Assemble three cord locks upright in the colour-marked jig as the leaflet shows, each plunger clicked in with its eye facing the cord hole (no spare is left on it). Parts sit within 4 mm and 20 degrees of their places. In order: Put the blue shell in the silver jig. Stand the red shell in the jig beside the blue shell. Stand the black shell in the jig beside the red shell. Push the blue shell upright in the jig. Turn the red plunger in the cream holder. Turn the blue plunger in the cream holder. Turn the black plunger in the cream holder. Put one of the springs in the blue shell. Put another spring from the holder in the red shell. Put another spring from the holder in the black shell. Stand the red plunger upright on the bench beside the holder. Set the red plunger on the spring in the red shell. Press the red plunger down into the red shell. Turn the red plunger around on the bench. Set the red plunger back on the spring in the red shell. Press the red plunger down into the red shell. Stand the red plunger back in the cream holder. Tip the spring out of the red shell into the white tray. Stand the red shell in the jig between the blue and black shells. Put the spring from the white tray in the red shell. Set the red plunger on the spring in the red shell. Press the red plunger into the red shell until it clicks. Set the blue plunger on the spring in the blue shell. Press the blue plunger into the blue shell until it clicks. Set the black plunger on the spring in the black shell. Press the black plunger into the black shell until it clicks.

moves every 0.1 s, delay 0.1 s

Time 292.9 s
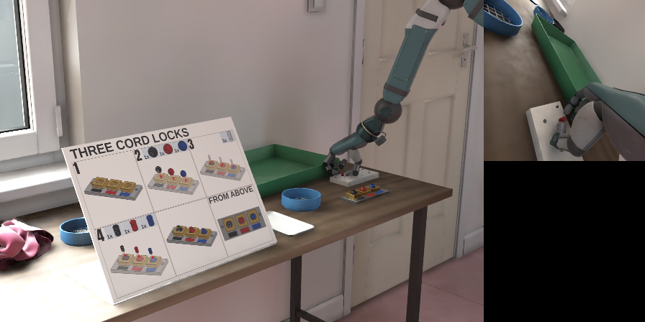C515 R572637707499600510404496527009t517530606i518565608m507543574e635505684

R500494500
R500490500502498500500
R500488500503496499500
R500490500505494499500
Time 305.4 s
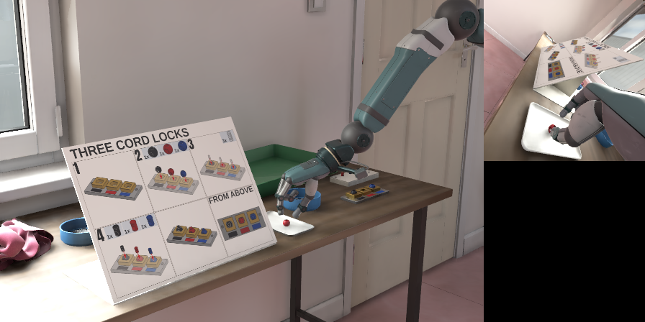C515 R527630611467594504412471462013t515527624i516566626m506543574e624521638

R503502497520484506500t501516496i502483495m500500497
R503502497520484506500t500501500i499500500m500500501
R503502498519485506500t500496501i499506502
R503503498519485506500
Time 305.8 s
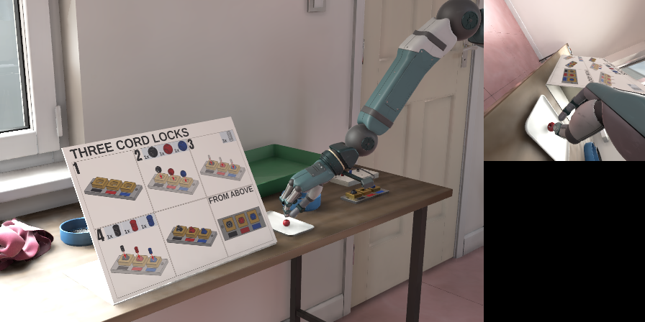C515 R527630611456587521427479435001t515535623i516558624m506543573e624521636

R504503498519485506500
R503503499517487506500
R503503499514489505500
R502504499511491504500
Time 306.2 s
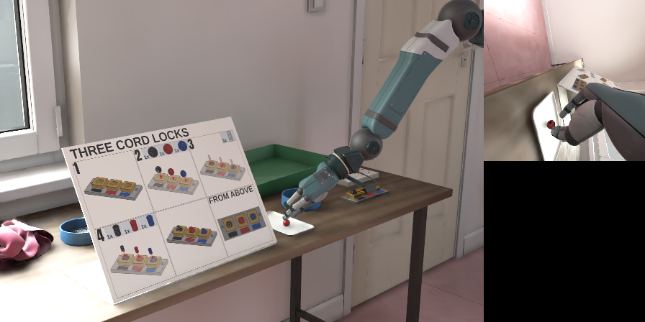C515 R528631611443575532443492418010t515529624i515565626m506543575e624522635

R502504500509493504500
R501506500506495502500
R501507500503498501500
R500505500
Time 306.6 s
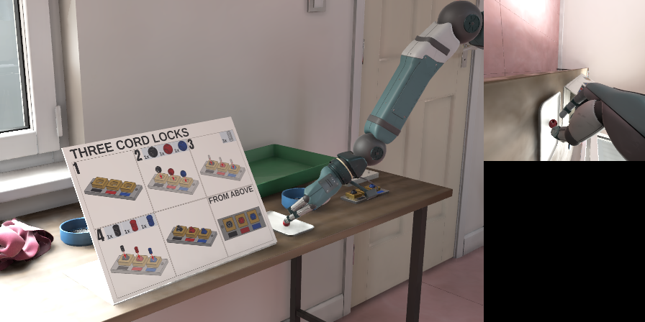C515 R529633611436569535451500413011t515528624i515565626m506543575e624524634

hold
R500500501500500500500
hold
hold
R498501501500501499500
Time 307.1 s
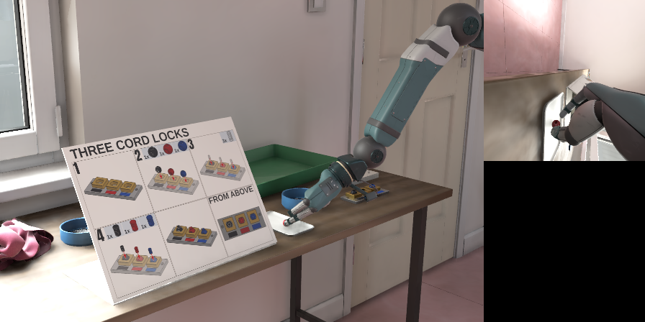C515 R529634611436568535452500413011t515528624i515565626m506543575e624524634

R496503502499501498500
R495504502
R497504502
R498502501500500500500
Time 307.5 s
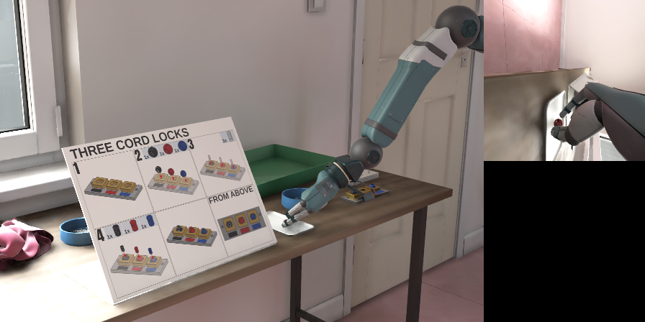C515 R527635611438570536450500413011t515528624i515565626m506543575e623526634

hold
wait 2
Rt500502500i500497500m500500499
hold
hold
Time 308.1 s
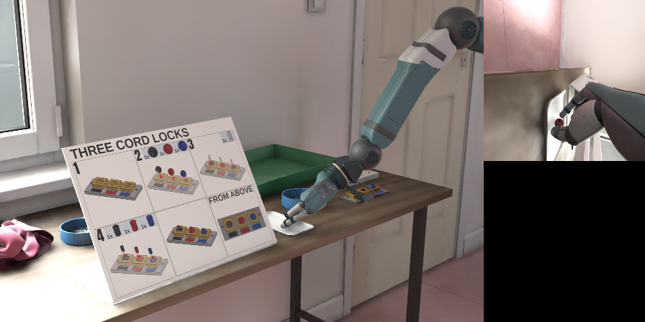C515 R527636612438569536450500413010t515529624i515564626m506543574e623526634

Rt500502500i500497499m500500499
Ri500497499m500500501
Rm500500499
hold
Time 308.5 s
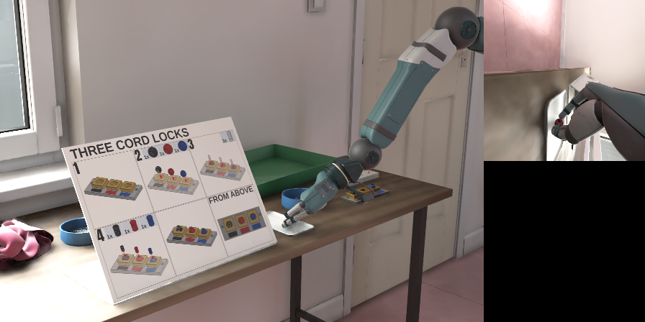C515 R527636612438569536450500413006t515531624i515561625m506543574e623526634

hold
Rm500500499
hold
hold
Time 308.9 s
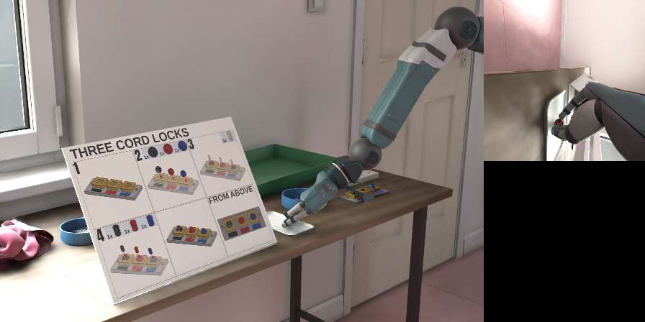C515 R527636612438569536450500413006t515530625i516560625m506543572e623526634

Rt500502499i500498500m500500499
hold
hold
Rm500500499
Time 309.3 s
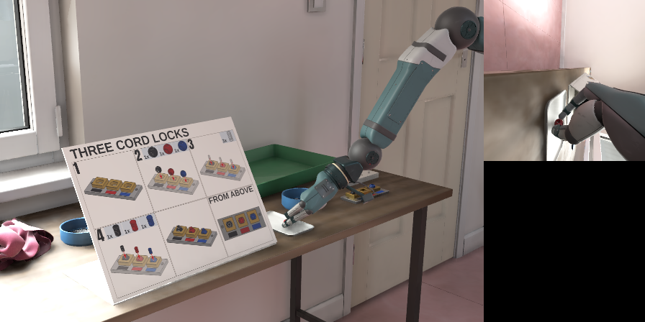C515 R527636612438569536450500413006t515531624i516560625m506543572e623526634

hold
hold
R500499500497502498500
R499497501495505494500
R498496501493508490500
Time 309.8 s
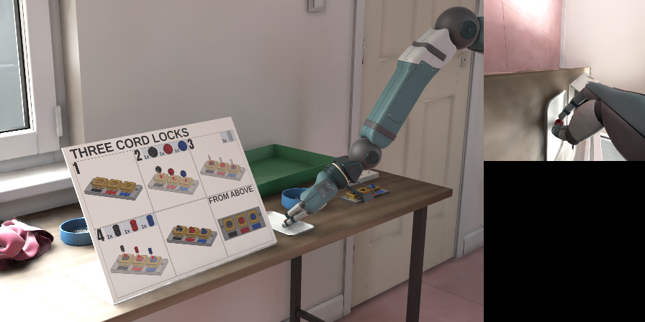C515 R527636612440572536448499414006t515531624i516560625m506543571e623526635

R497496500490511487500
R496497500489513486500
R496497501488514487500m500500501
R496498501488516488500t500501500
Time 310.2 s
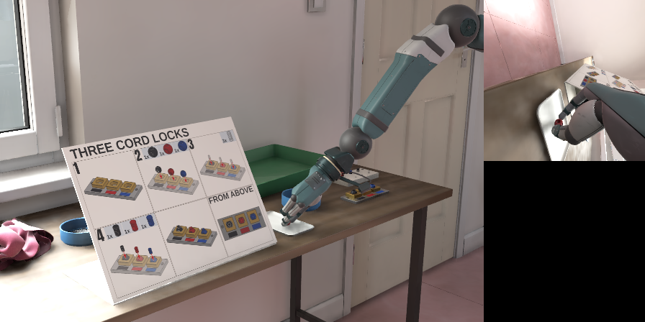C515 R526635612458584533437499422006t515531624i516560625m506543571e623525635

R496498501487517488500
R497498502487517490500
R497498502488517491500
R497499503487518492500t500502500
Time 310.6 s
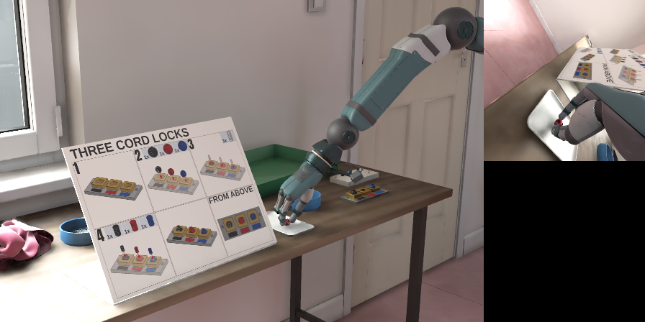C515 R526635612480595524420498440006t515530624i516560625m506543572e622527637

R498500503487519493500
R498499503487519494500
R498499503487519495500
R499499503487519497500
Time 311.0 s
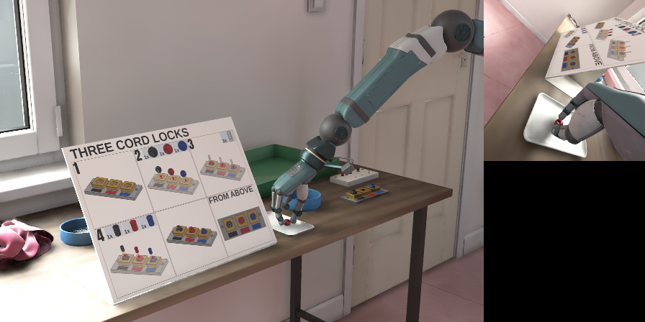C515 R525634612496600509406499465006t515531624i516560625m506543572e621528638

R500500503486519498500
R500500504486519499500
R500500504486519499500
R500500504486518500500
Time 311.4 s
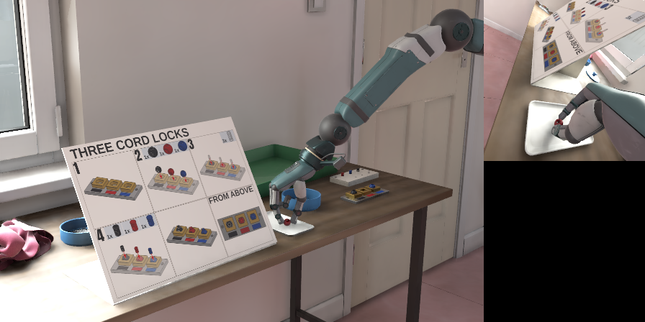C515 R525634613499599489400498493006t515531624i516560625m506543572e621528640

R501500503485518501500
R502501503485518502500
R502502504484517503500
R502502504484516505500
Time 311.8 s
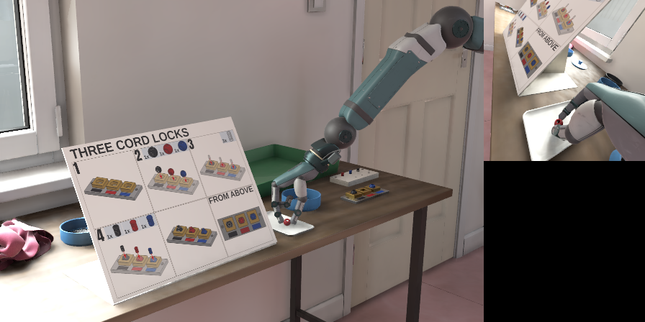C515 R525634613491594466403499523006t515531624i516560625m506543572e621526641

R502501504484515506500
R503501503484514506500
R503502502485512506500
R502503502488509506500
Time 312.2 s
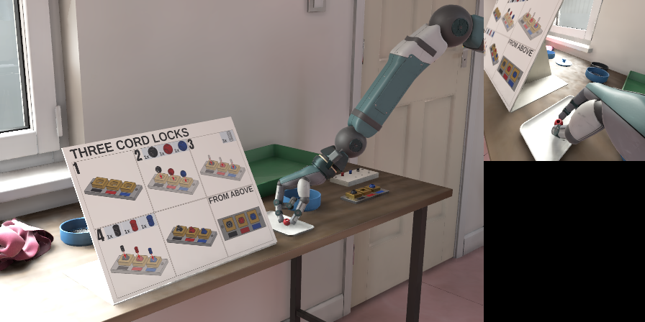C515 R526634614476584450409499542006t515531624i516560625m506543572e621525642

R501502502491507505500
R501502501493505504500
R501501501495503503500
hold
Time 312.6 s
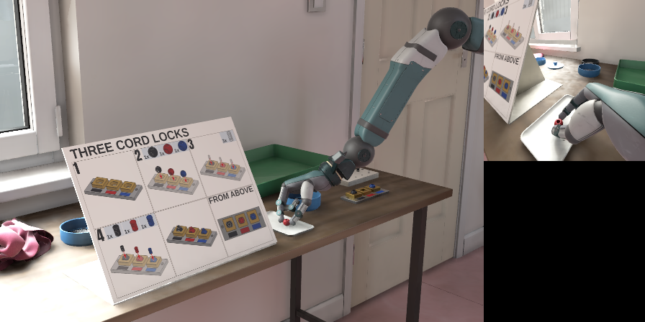C515 R526635614465573442414500552006t515531624i516560625m506543572e621527642

hold
R500499500
hold
R500497500
